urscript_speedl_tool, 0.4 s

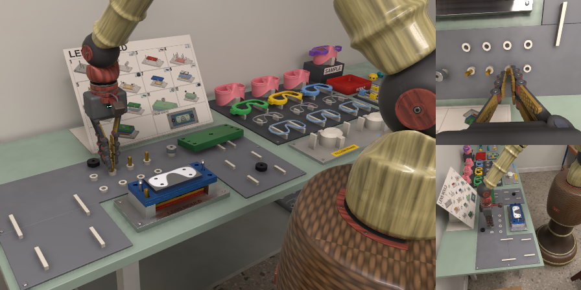R -252 528 934, 0 100 0, -80 0 -60, 8. Base. Camera 573, 2 46 89, 100 -4 0

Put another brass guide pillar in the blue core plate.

speedl(in_tool([0.047, 0.004, -0.118, 0.00, 0.01, 0.00]), a=5)
rq_move(254)
set_base([0.000, 0.000, 0.000])
